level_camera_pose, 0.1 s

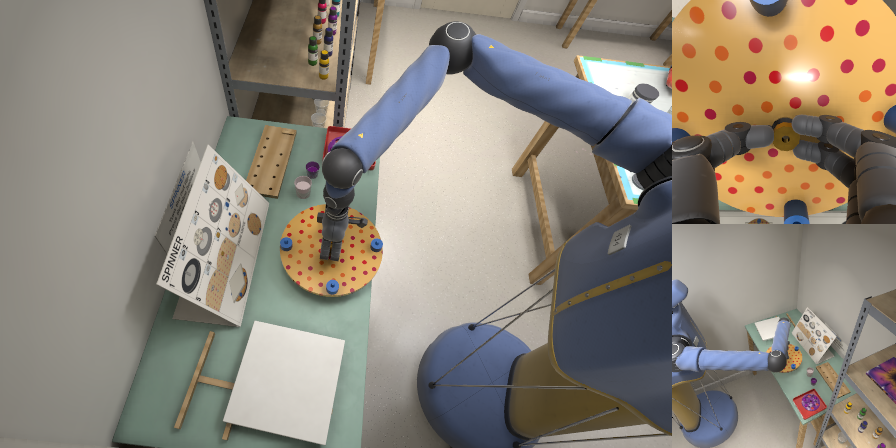R 54 1045 562, 0 100 0, -16 0 -99, 18, tips 0 -22 159, 15 17 159, -15 21 160. Base. Camera 1114, 5 85 52, 100 -6 0
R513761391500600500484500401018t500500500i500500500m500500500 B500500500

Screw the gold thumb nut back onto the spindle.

R514761391500600500443500418004t500505498i500498499m500494498
